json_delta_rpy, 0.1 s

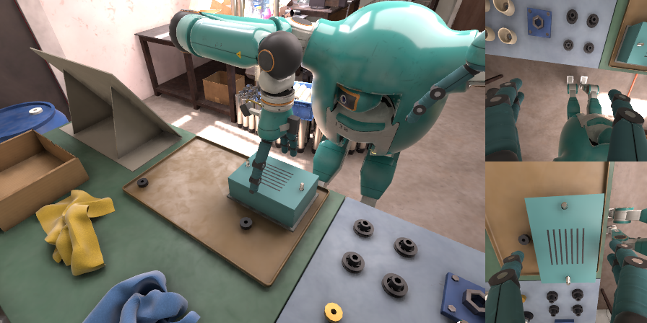R 476 -112 100, 1 -1 -100, -100 8 -1, 126, tips 0 -75 146, 12 73 147, -12 73 147. L 394 180 241, 0 0 -100, 0 -100 0, 126, tips 0 75 145, 12 -74 147, -12 -74 147. Base. Camera 873 73 477, -64 -43 -64, -52 85 -5

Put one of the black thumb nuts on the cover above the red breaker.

{"right": {"thumb": {"thumb_x": 0.0, "thumb_y": 1.0, "thumb_z": -0.1}}}
